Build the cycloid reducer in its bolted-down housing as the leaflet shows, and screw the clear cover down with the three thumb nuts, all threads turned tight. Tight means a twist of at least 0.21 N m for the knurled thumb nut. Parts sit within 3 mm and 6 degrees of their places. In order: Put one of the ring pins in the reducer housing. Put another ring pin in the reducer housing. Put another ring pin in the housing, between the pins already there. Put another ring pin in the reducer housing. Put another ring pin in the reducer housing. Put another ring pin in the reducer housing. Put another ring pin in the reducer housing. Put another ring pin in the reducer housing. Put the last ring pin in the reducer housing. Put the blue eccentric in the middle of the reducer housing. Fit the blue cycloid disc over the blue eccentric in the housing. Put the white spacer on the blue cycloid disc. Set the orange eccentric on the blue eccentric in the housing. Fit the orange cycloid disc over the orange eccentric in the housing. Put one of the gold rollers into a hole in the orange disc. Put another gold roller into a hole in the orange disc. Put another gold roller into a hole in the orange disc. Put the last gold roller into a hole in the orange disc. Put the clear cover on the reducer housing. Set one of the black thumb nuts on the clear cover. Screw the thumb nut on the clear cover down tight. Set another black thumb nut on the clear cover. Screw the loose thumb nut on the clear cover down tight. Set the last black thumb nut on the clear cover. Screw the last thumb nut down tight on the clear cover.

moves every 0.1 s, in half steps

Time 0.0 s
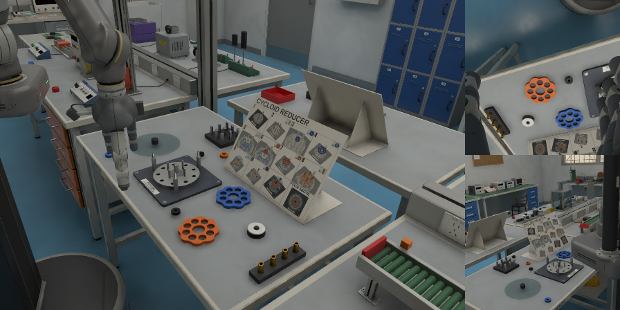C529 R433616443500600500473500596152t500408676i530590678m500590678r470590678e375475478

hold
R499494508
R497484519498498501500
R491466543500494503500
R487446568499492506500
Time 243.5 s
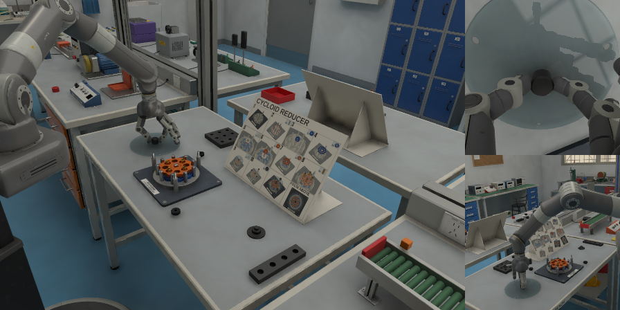C529 R420675595504600501600496501023t500475676i530594676m500522678r470597676e366544538

R502464499
R502442499e486470488
R505422489
R512412472499498498500
R525418446
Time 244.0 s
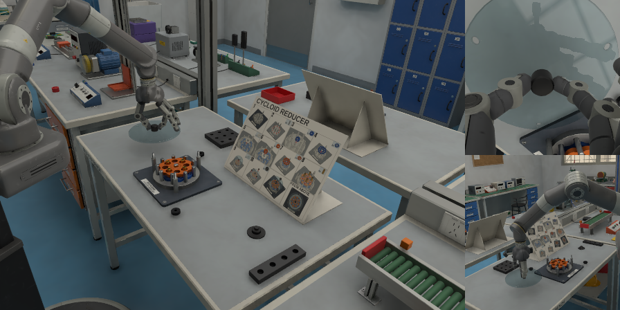C529 R422656591505600501600495502023t500475676i530594676m500522678r470596676e363533533

R537438418498496501500
R548460398
R553480384498496501500
R556492378498494501500
R556498378498494501500
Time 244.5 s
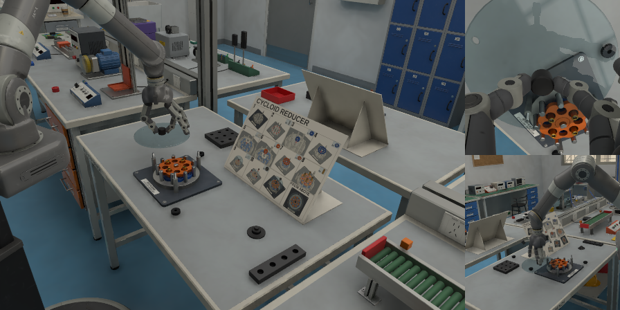C529 R436649561504600501600496507023t500475676i530594676m500522678r470596676e371516521

R556498378
R554498379497496500500e544472465
R551498388499496498500e542476466
R546500402500496500500e541482469
R535502424e536490478
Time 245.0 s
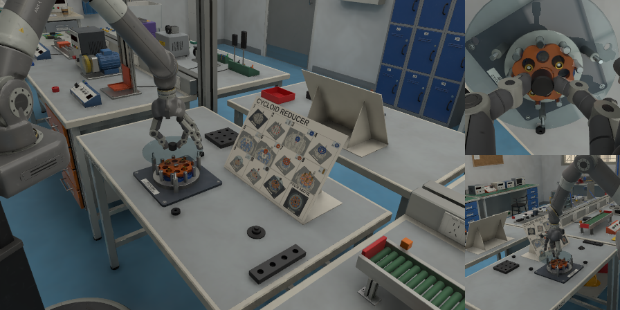C529 R451650532504600502599496511023t500475676i530594676m500522678r470596676e384507510

R523508452e525498490
R509508479e515502497
R503504490
R500500497
hold
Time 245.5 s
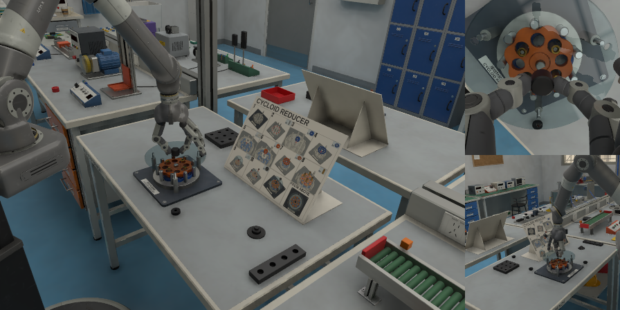C529 R453651527504600501599496510023t500475676i530594676m500522678r470596676e388507509

hold
hold
hold
R500502500500498500500
R500504500
R500506500
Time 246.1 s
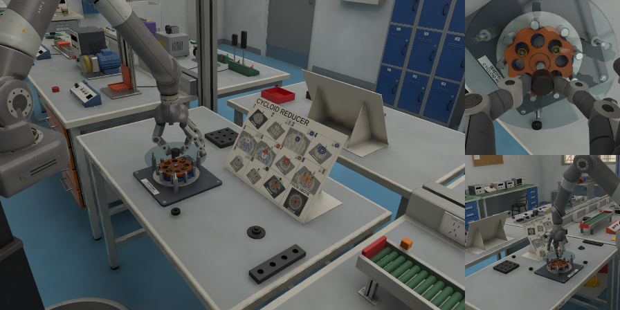C529 R453652527504600501599496511023t500475676i530594676m500522678r470596676e388508509

R500508500
R500508500
R500508500
R500508500
R500508500
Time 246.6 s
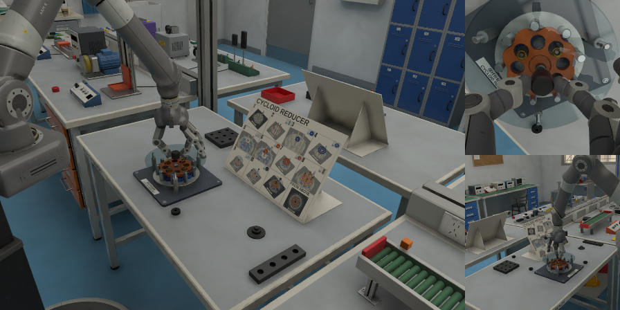C529 R453655527503600501599496511023t500475676i530594676m500522678r470596676e390509510

R500508500
R500508500
R500508500
R500506500
R500506500
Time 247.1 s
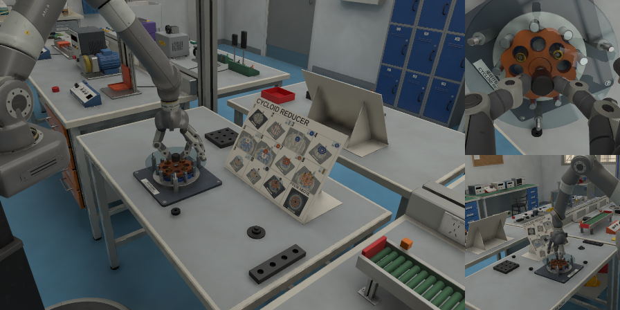C529 R453657527503600501599496511023t500475676i530594676m500522678r470596676e391510511

R500508500t500515495m500479492
R500506500t500505499m500492498
Rt500499500m500501500
Rt500498500m500502500
Rt500497499m500503499
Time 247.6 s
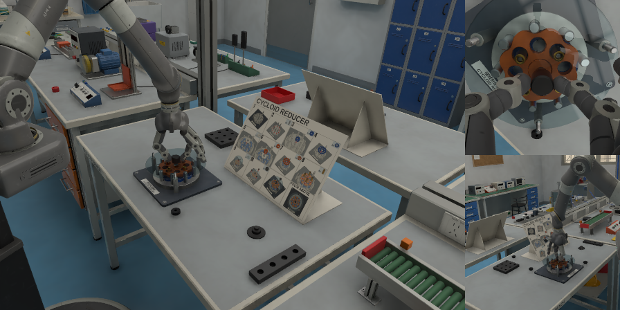C529 R453659527504600501599496511028t500473676i530594676m500524678r470596676e392511512

R500500500t500496499m500503499
Ri500502499m500504500r500502499
Rt500498500i500510495r500510495
Ri500516492r500517490
Ri500521488r500520487
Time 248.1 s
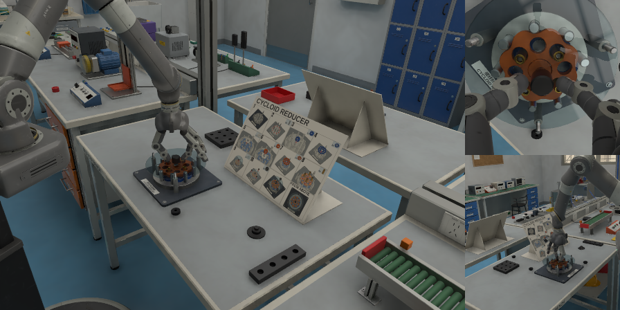C529 R453659527504600501599496511035t500470675i530603672m500528678r470605672e392511512

Ri500515490r500517487
Ri500513490r500512490
Ri500509493r500508494
R500498500
R500490500i500503498
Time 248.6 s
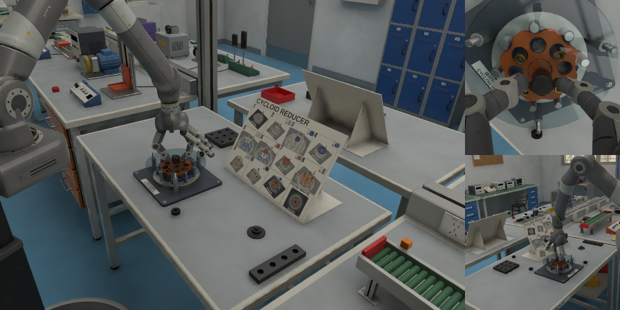C529 R453658527504600501599496511035t500470675i530624658m500528678r470625657e391511512

R500478500i500501499
R500464500500498500500r500500499
R502458503500494500500t500498500m500502500
R507468517500482500500i500502498r500502498
R515482531498466501500r500505496
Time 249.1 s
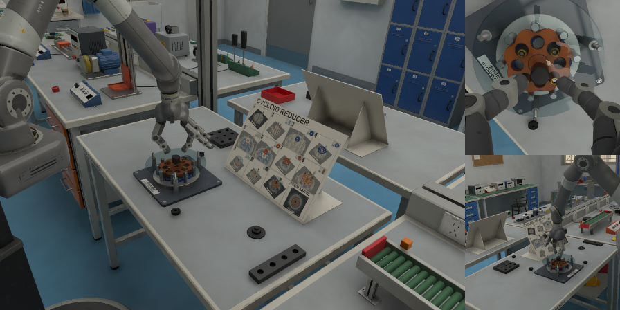C529 R453650529504600502598496518037t500468675i530622659m500529678r470620661e388507508

R523494550498446501500r500505496
R526500562500430503500
R531500569498424501500
R532500570498422501500
R532500573500420500500
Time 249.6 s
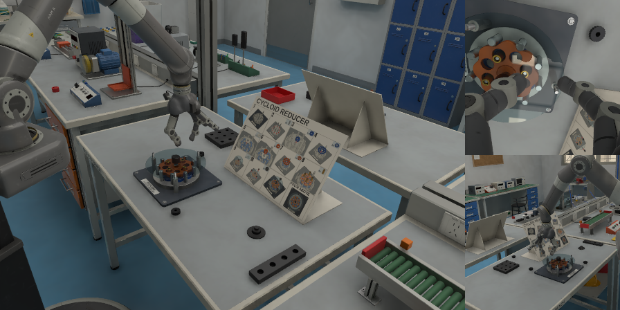C529 R460649546501600501567498574039t500468675i530622659m500530678r470624658e397512510

R531500571500420500500e536532514
R531502571500422500500e536538516
R531510571500422500500e539544517
R529528565500428500500
R526546558500436500500
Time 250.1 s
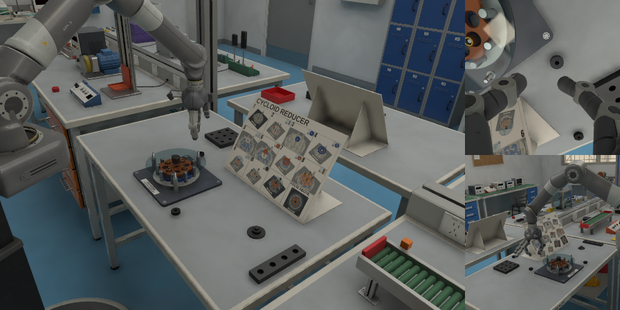C529 R469652565500600500499500600039t500468675i530622659m500530678r470624658e408524515

R519560541502454499500
R510564525502474499500
R504548509502490499500
R501530504
R500512500502500499500
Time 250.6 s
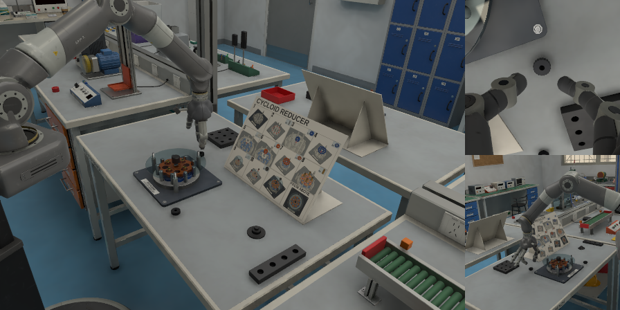C529 R471666571499600500475500597039t500468675i530622659m500530678r470623658e414536519

hold
hold
hold
R500506500500496500500
R497514500500490500500
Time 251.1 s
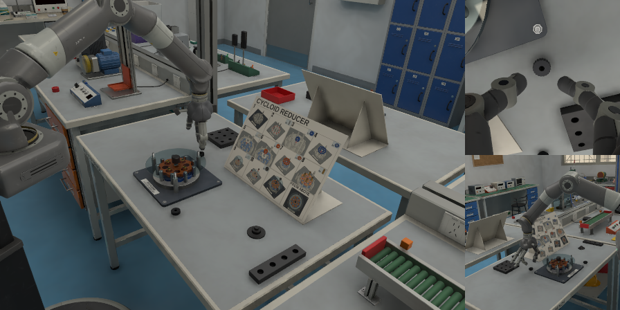C529 R471667571500600500474500596039t500468675i530622659m500530678r470623658e415536519

R497526500499488498500
R499534498500490497500
R498538501502494499500
R500536500
R500528500
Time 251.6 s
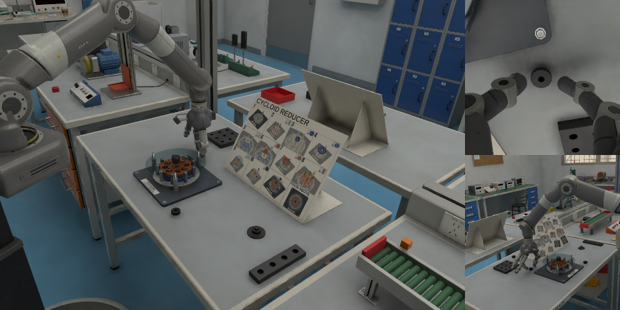C529 R471676571500600500467500594039t500468675i530622659m500530678r470623658e417541520

R500518500
hold
hold
hold
Rt500503500m500496500
Rt500504500m500495500
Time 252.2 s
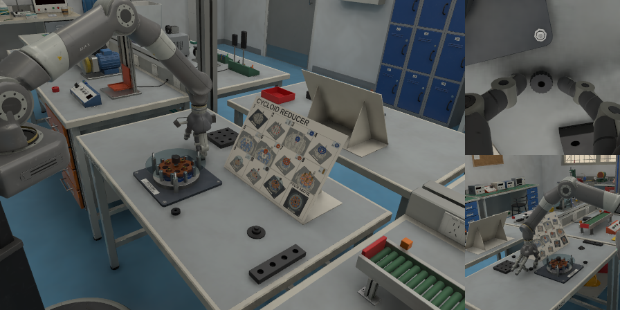C529 R471678571501600500467500594038t500468675i530622659m500529678r470623658e417543520

hold
Rt500504500m500495500
Rt500504500m500495500
Rm500495500
Rt500499500m500499499
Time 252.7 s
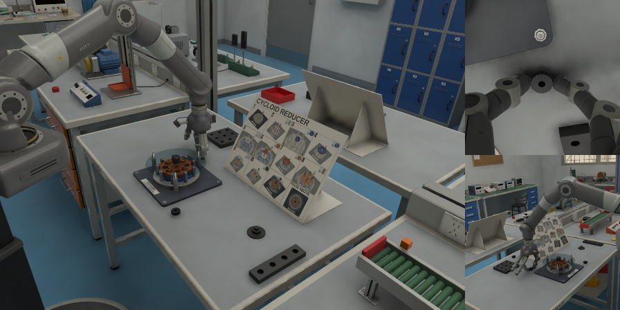C529 R471678571501600500467500594027t500473676i530622659m500523678r470623658e417542520

Rt500502499i500501499m500495498r500499500
Rt500505498i500497502m500490496r500496503
Rt500507498i500493506m500489497r500492506
Rt500507498i500492506r500493505
Ri500494504r500495503
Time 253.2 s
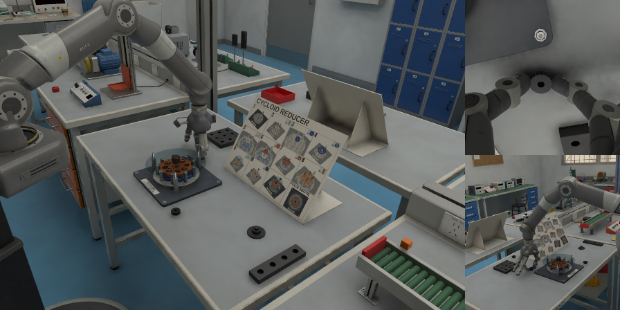C529 R471678571501600500467500594025t500473675i530614666m500521677r470611668e417543520

Rt500507498i500495503r500499501
Ri500493504r500501499
Ri500492505
R500498500i500492505r500501499
R500490500i500493504r500496502
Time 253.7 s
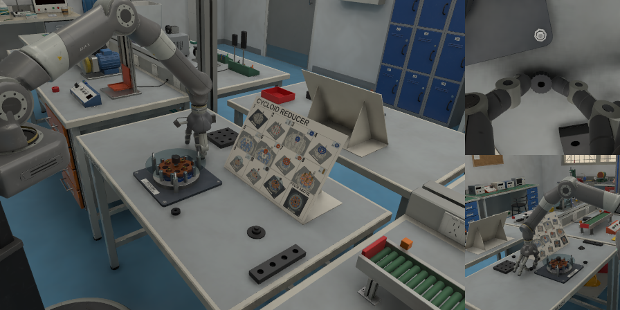C529 R471678571501600500467500594025t500473675i530604672m500521678r470608670e417542520

R500476500
R500454500r500494503
R498434497500496500500i500498501r500495503
R485418486498484501500i500498501r500495503
R470412475498468501500
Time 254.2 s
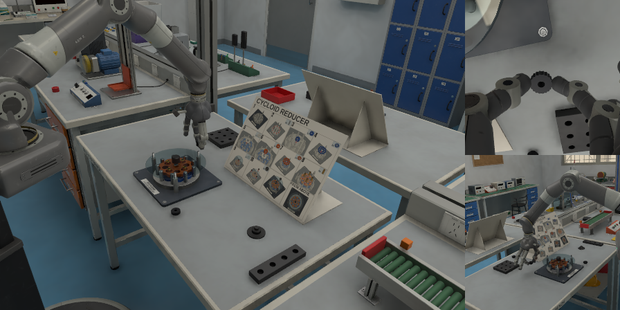C529 R470664570501600501462500592025t500473675i530599675m500521678r470601674e414532516

R451422458500448500500
R435440445498432501500
R426464437498424501500e472428446
R424484436498422501500
R422496435498420501500
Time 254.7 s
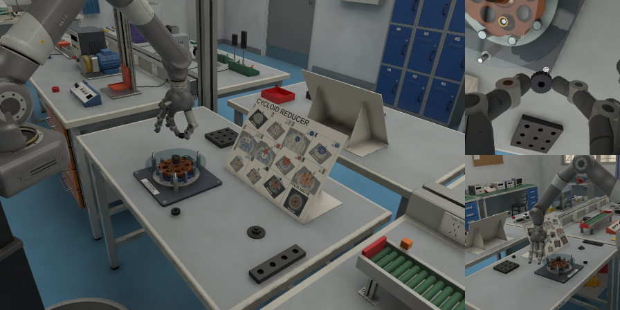C529 R452650555501600501415500552025t500473675i530598675m500521678r470599675e407510502

R424498436498420501500
R425500438498422501500
R429502440498426501500
R443506450498440501500
R459510465498458501500
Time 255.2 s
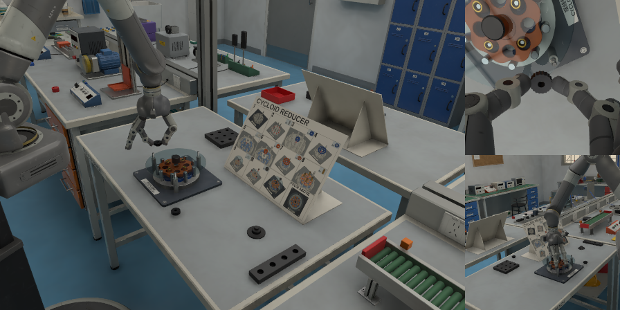C529 R433650539500600501401501484025t500473675i530598675m500521678r470599675e404500489

R477516482498476501500
R491520494
R499514498500498503500
hold
hold
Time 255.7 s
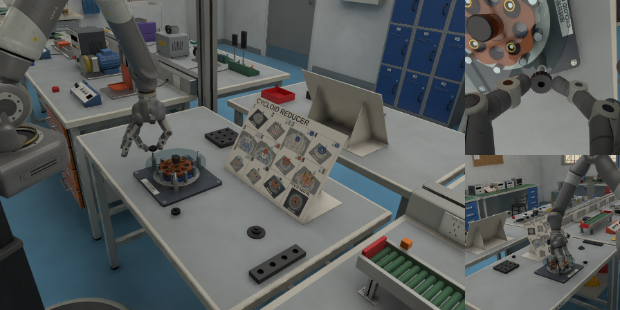C529 R431654537499600500404499473025t500473675i530598675m500521678r470599675e405501489

hold
hold
hold
hold
R500502500
hold
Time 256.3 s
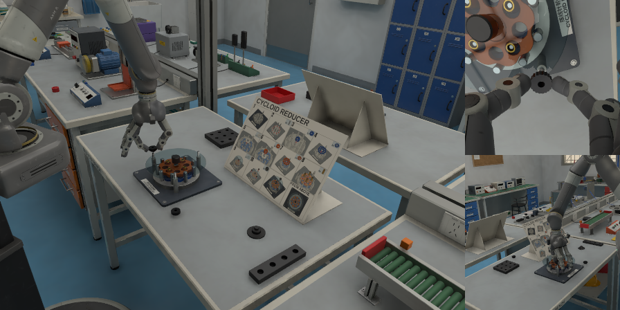C529 R430654537499600500404499473025t500473675i530598675m500521678r470599675e405501489

R500500500
hold
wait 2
R499502498500500497500
R499506498
R499508498
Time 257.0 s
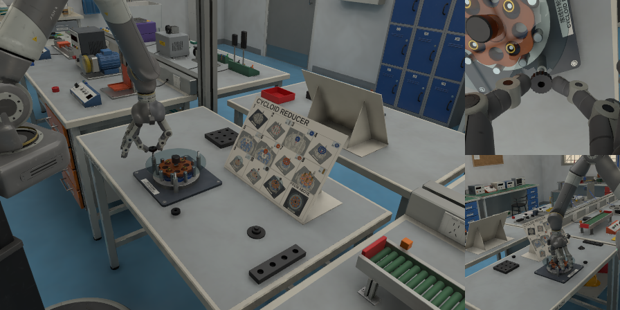C529 R430654536500600501404501473025t500473675i530598675m500521678r470599675e405501490

R500510500
R500510500
R500508500
R500508500
R500508500
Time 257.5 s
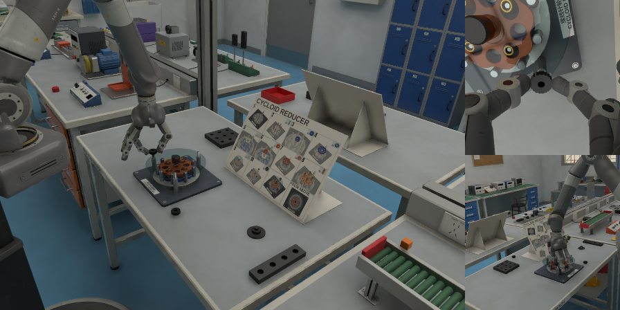C529 R430657536500600500404501473025t500473675i530598675m500521678r470599675e406503491

R500510500
R500508500
hold
hold
hold
R500500500500534500500
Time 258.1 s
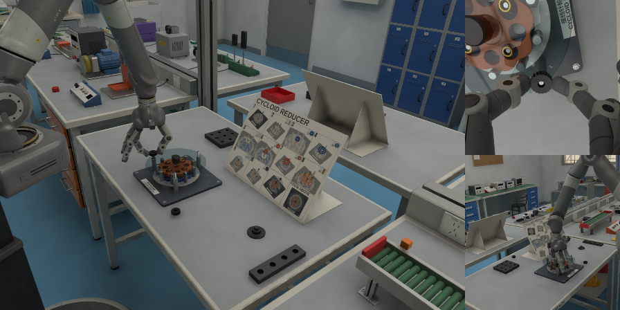C529 R430658536500600500404500473025t500473675i530598675m500521678r470599675e407504492

R500500500500570500500
R500502500500592500500e470500526
R500502500500604500500
R501500502500610500500
R501500502500612500500
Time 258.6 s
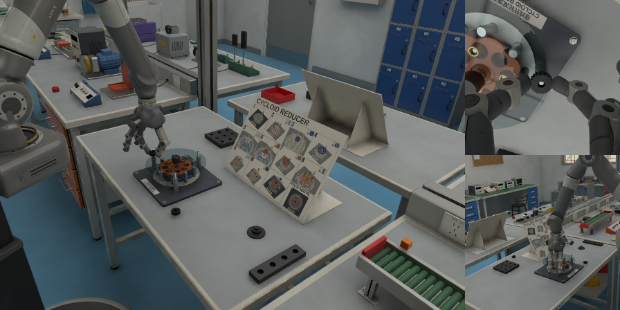C529 R430658537500600500417500556025t500473675i530598675m500522678r470599675e399504498

R502502499500612500500
R502502499500612500500
R502500499498612501500e460508533
R502500499498610501500
R500502500499610498500
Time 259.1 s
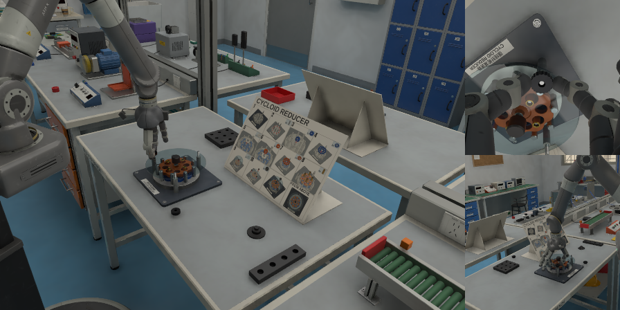C529 R431659537500600500511500599025t500474675i530598675m500522678r470599675e389505506

R500502500500610500500
R502500499500610500500
R502500499500610500500t500504499i500499500m500492497
R500502500500596500500t500501499m500497499
R500502500500572500500t500499500i500501500m500501500e470516523
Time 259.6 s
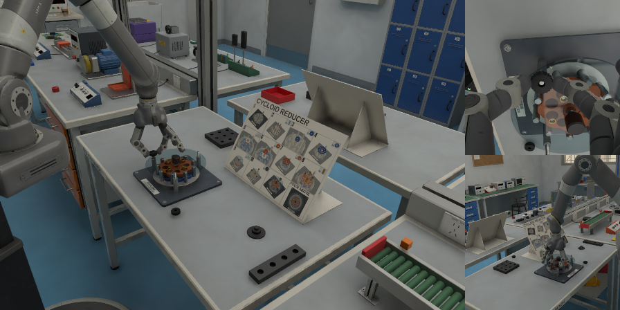C529 R431659537500600500591500542026t500473675i530597676m500522678r470599675e380508513

R500500500500512500500t500498500i500501500m500502500
R498500501500450500500t500498500m500503500
R500500500500410500500t500498500
R500500500500392500500t500499500
R498500501500388500500i500513492m500503500r500513492
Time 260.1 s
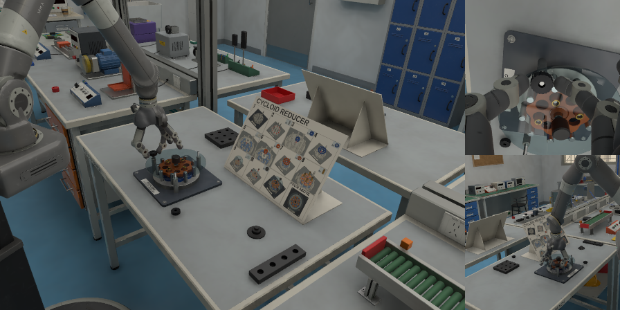C529 R431659537500600500563500578031t500471675i530598675m500525678r470599675e384507510

R498498501500388500500i500519488r500519488
R500498500500390500500i500520487r500519487
R502500499500390500500t500499501i500514490r500512491e530494477
R499500498500390500500i500508493r500506495
R500500500500390500500i500505495r500508493
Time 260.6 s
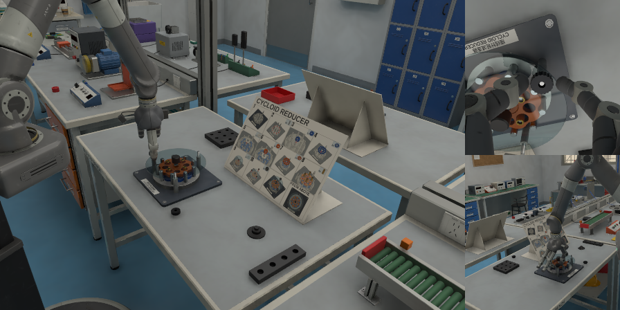C529 R430659537500600500461500592034t500470676i530621660m500528678r470618663e394504502

R500500500500390500500i500504496r500505496
R500500500500388500500t500504500m500496500r500504496
R499500498500388500500t500505500m500495500
R500500497500392500500t500502500m500498500r500501499
R502500499500406500500t500505498i500502498m500493498r500498502e525500483
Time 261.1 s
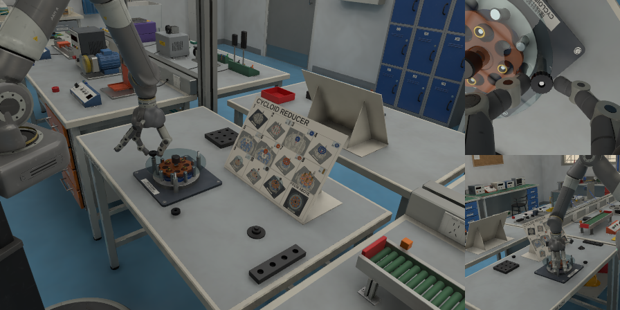C529 R431659537501600500400501510028t500473676i530621661m500524678r470624657e404504495

R500500500500428500500t500509497i500498502m500488496r500493506
R498500501500488500500t500509497i500494505m500486495
R500500500500552500500t500510497i500493505m500486495r500492506
R500500500500590500500i500493505m500488496r500492506
R500500500500606500500t500509497i500494504r500492506
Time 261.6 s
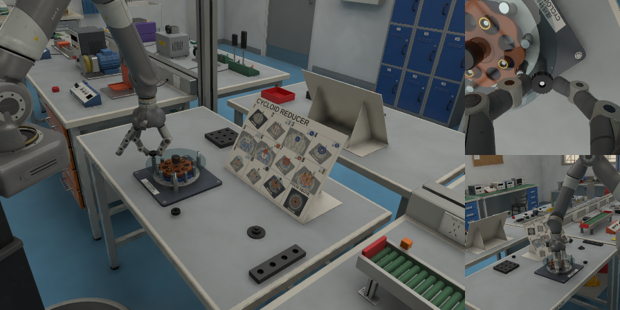C529 R431659537501600500401501517024t500475675i530612667m500522677r470615665e403504496

R500500500500612500500t500508498i500493505r500492505
R498500501500612500500i500493504m500489497r500492505
R500500500500612500500t500507498i500495503r500492505e462504529
R500500500500612500500i500499500m500490497r500492505
R501500502500610500500i500497502m500490497r500493504
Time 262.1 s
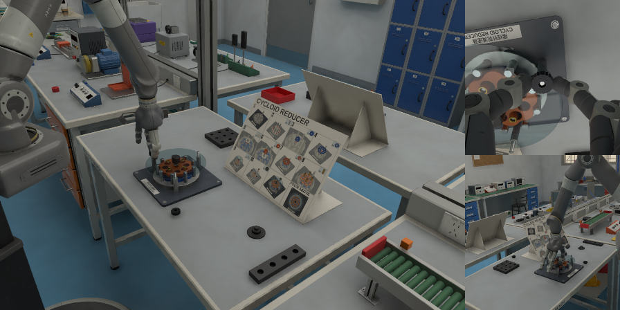C529 R431659537500600500469500595024t500475675i530605672m500522677r470603673e393504503

R501500502500610500500t500506498i500496502m500491497
R498500501500610500500m500492498
R498500501500610500500t500505499m500493498r500498501e457512530
R502500499500610500500i500498501
R500500500500608500500t500504499m500495498
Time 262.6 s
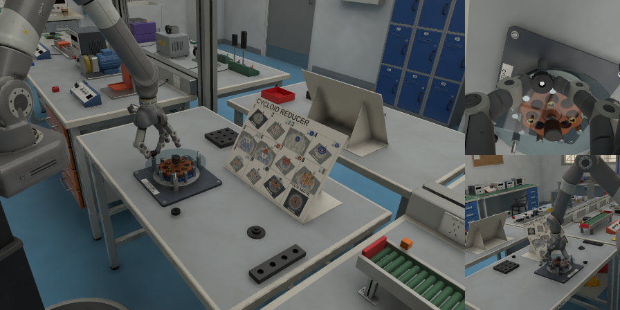C529 R431659537500600500568500573024t500475676i530600674m500522677r470598675e383507510

R500502500500598500500t500502499i500499500m500498499r500501500
R500500500500580500500t500499500i500501500m500501500
R500500500500544500500t500498500m500502500
R503500500500514500500t500497500m500503500
R502500499
